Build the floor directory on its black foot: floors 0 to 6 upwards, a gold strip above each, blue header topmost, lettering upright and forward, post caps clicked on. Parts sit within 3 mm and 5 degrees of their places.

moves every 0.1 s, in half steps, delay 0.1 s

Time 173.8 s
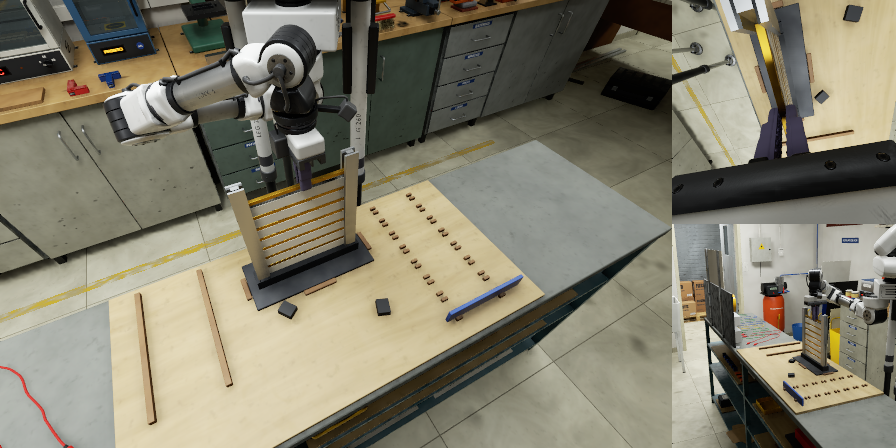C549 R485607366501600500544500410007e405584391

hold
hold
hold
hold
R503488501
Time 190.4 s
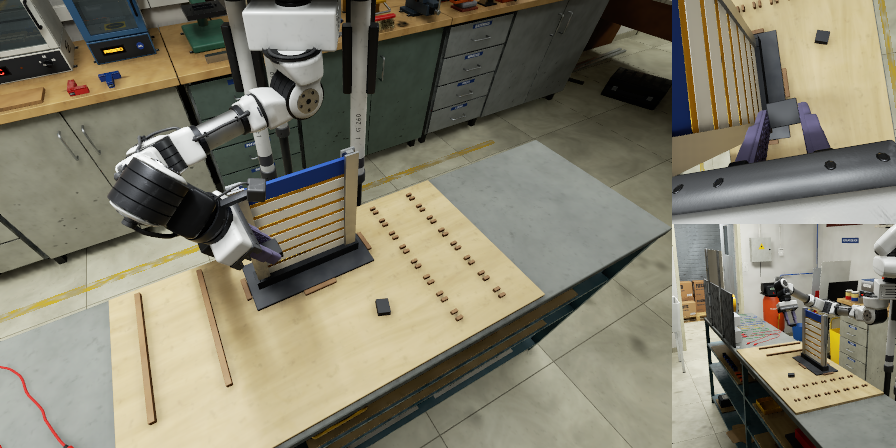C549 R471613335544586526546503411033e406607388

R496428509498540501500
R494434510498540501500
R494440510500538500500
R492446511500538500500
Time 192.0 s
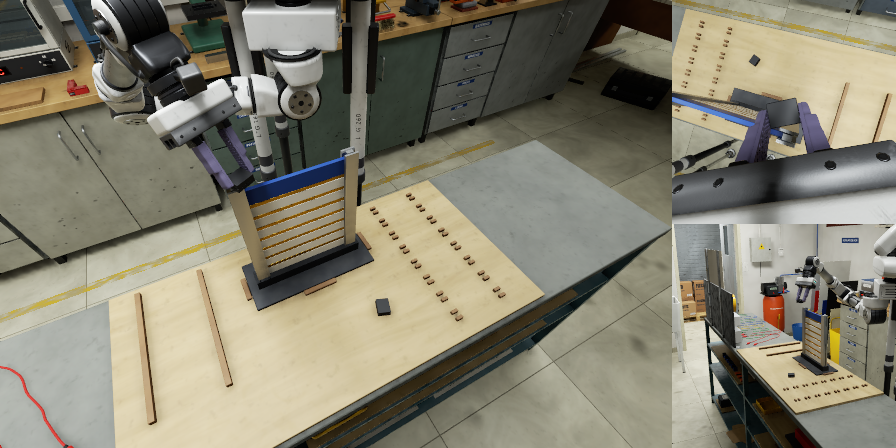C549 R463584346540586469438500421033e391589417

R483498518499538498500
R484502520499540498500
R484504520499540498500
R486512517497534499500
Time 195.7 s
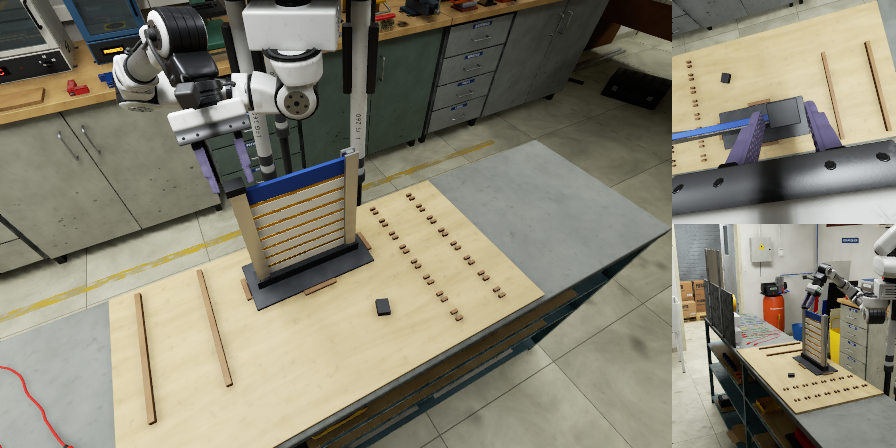C549 R457594352523585452410500456047e387591434

R504448528504502500500
R539448522514508504500
R575466509522512507500
R597490498527514508500
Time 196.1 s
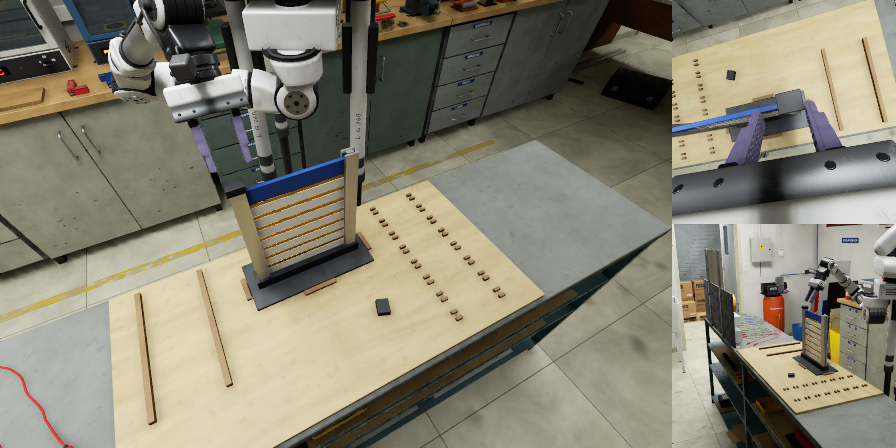C549 R459585357522587455409501459047e388583432

R602514491528516505500
R599528485526516506500
R593540482523514506500
R586554479521512505500
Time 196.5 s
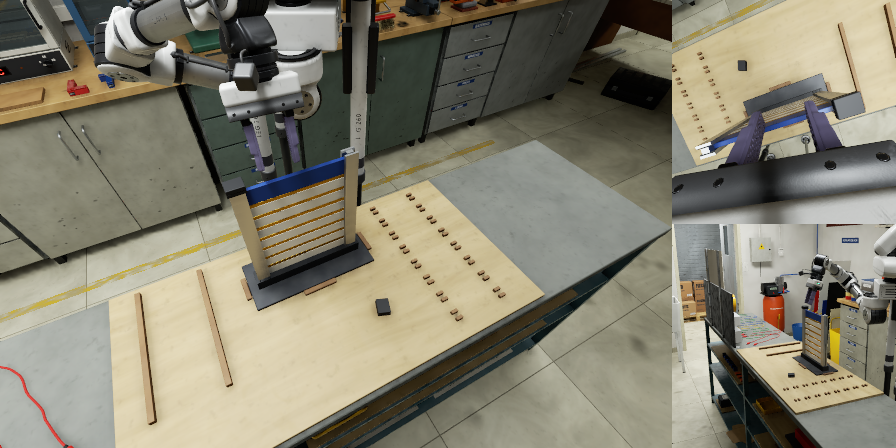C549 R479586356512595471405503469047e399563415

R578566476518512504500
R570572474515510503500
R564578472513508502500
R562582471511508503500
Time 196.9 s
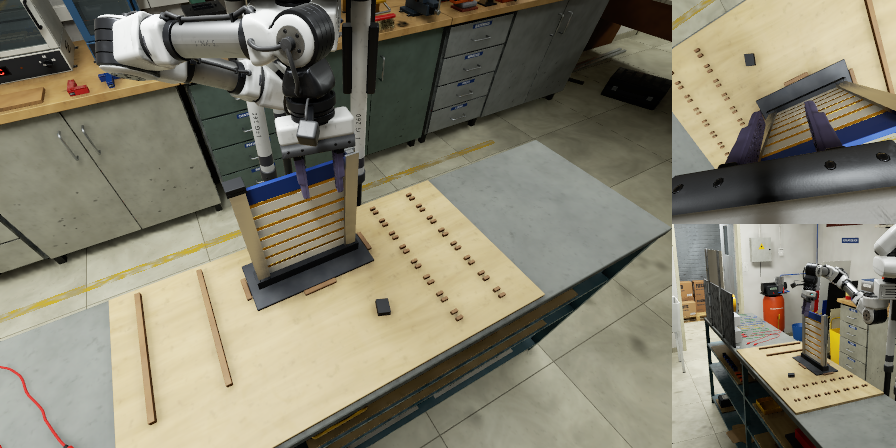C549 R496599351507599484402503478047e412557399

R559584471511508503500
R556586470510508501500
R554588469507506501500
R551588468507506501500
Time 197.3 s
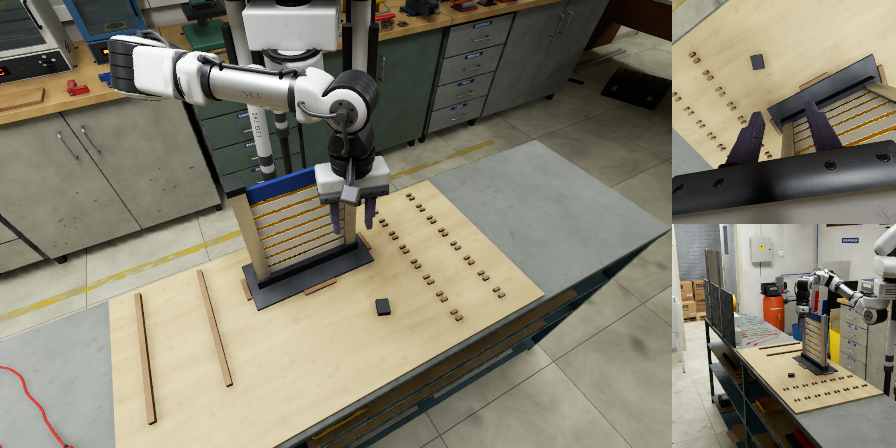C549 R509616345504600492401502484047e423560384

R549590469507506501500
R547590470507506501500
R546586471505504502500
R538576473505504502500
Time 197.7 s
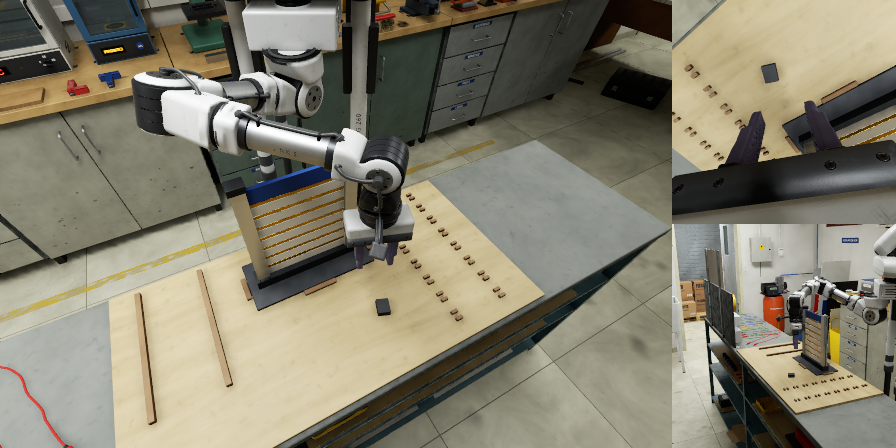C549 R519635339502600498401502489047e433569372

R526556481
R513528491502502499500
R504506498
hold
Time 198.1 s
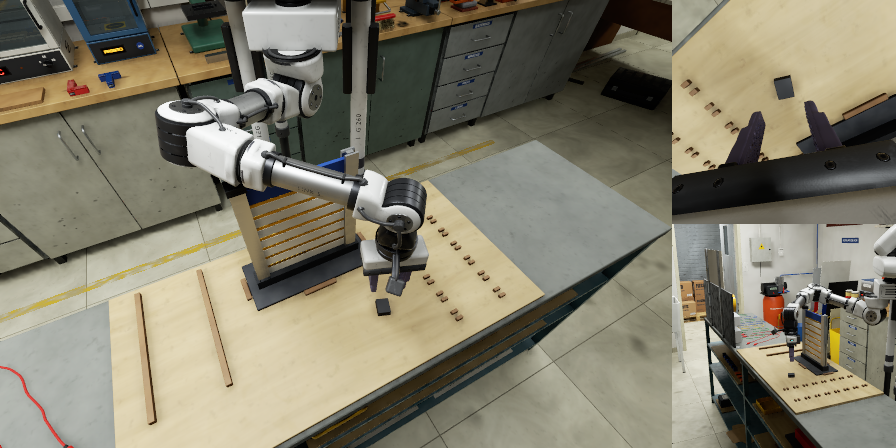C549 R525647335501600501400501491047e440576366

hold
Re503480505
Re513452511
Re520434516
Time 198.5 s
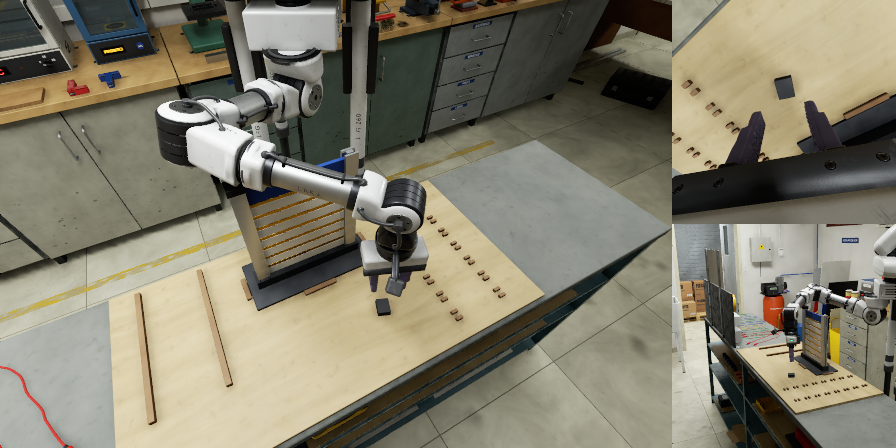C549 R525647335502600501400502491047e440575366

Re526432518
Re528434519
Re531438520
Re530446518
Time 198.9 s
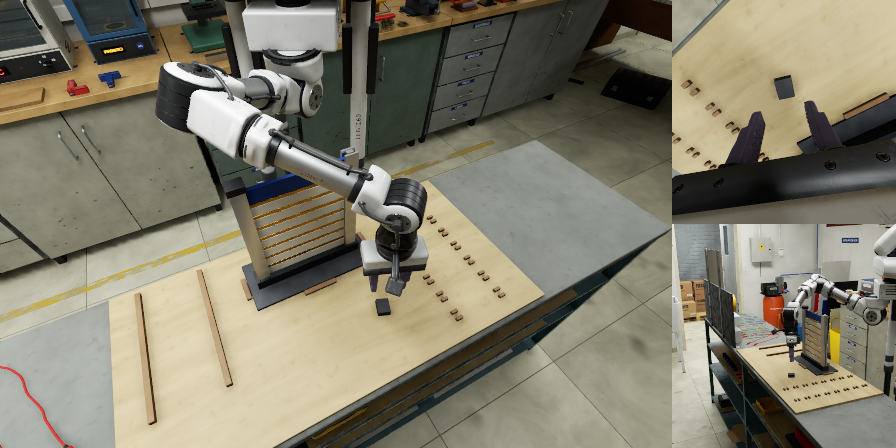C549 R525647335501600501400502491047e445562370

hold
hold
hold
hold
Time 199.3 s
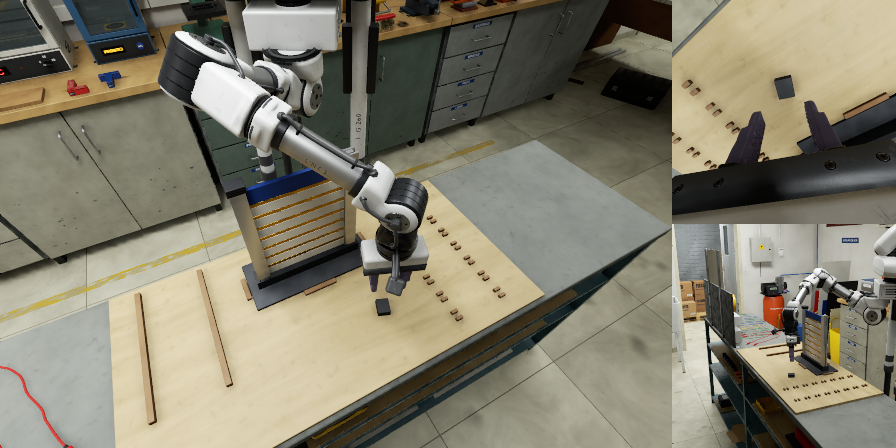C549 R525647335501600501400502491047e449555372

hold
R500512500
R499536498
R499560498498500501500
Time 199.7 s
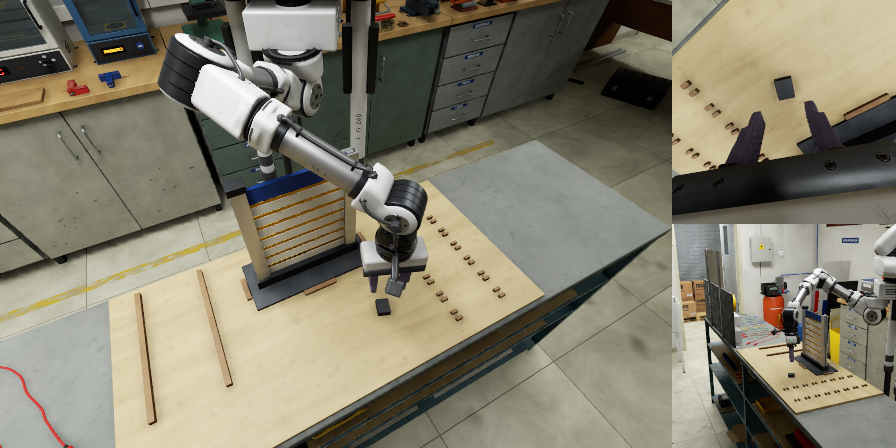C549 R525649335502600501400502491047e449555372

R499576498
R500576500
R500564500
R500546500
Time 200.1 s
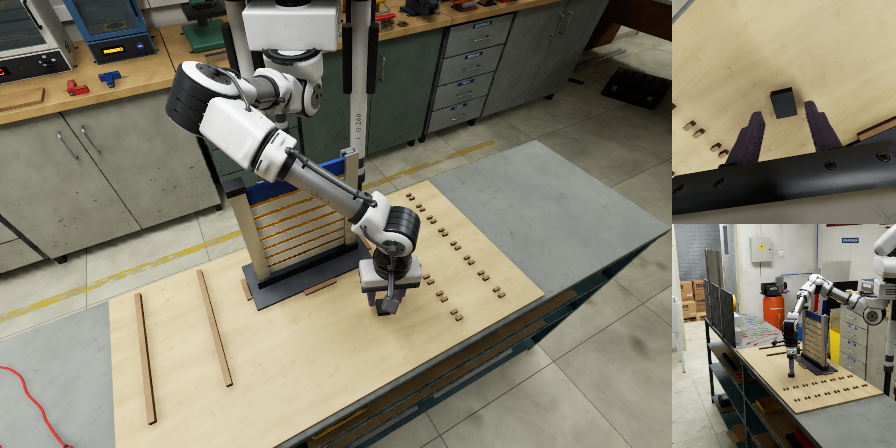C549 R525663335501600500400501491047e450563367

R500530500
R500518500500500500460
R499508498500500500460
R500502500500500500460
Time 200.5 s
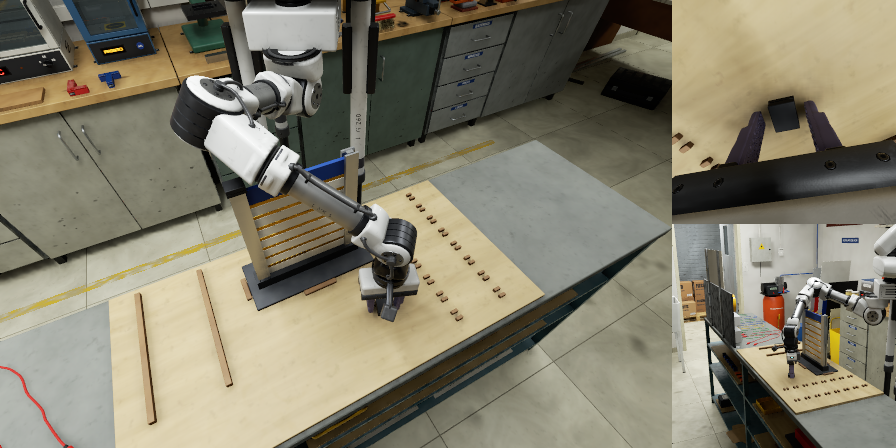C549 R525669335501600500400501491047e450567365

R500500500
R500500500500500500460
hold
hold
